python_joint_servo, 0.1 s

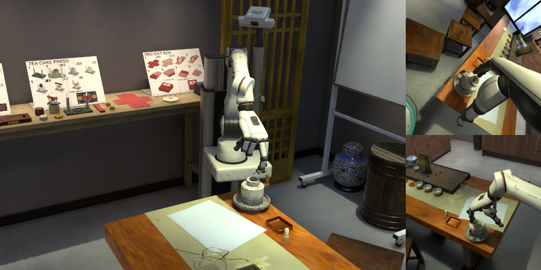R joints 13 -4 105 -7 65 -58, 548 -76 176, -15 -19 -97, 92 34 -21, 136, tips 21 -16 175, 34 149 177, 9 149 178, -14 57 94, -31 55 85. Torso joints 272. Camera 2177 -654 926, -91 21 -36, 22 97 2
arm.servo_j([0.223, -0.076, 1.830, -0.127, 1.140, -1.011])
arm.gripper.move(0.136)
arm.move_thumb(0.021, -0.016, 0.175)
arm.move_index(0.034, 0.149, 0.177)
arm.move_middle(0.009, 0.149, 0.178)
arm.move_ring(-0.014, 0.057, 0.094)
arm.move_little(-0.031, 0.055, 0.085)
torso.move(0.272)

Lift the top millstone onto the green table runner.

arm.servo_j([0.248, -0.070, 1.869, 0.091, 0.988, -1.311])
arm.move_thumb(0.021, -0.015, 0.175)
arm.move_little(-0.030, 0.055, 0.084)
